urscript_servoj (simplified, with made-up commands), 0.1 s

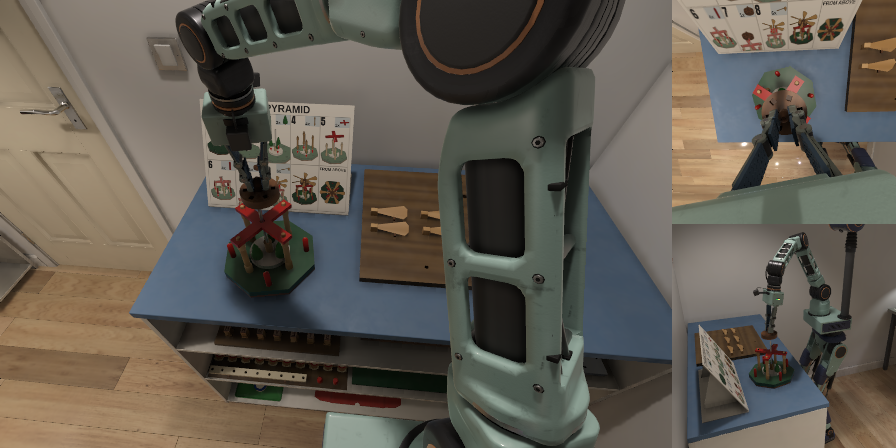R joints -14 28 36 87 -24 64 42, 470 343 268, 16 4 -99, 23 -97 0, 17. Torso joints 405. Base. Head 5 48. Camera -2 142 680, 67 6 -74, 9 -100 0
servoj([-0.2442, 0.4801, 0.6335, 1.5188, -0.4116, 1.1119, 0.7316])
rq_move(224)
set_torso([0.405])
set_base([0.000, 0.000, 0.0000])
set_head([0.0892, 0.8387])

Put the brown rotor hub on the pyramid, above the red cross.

servoj([-0.2698, 0.5013, 0.6258, 1.5146, -0.4245, 1.0938, 0.7577])
rq_move(255)
set_head([0.0892, 0.8371])
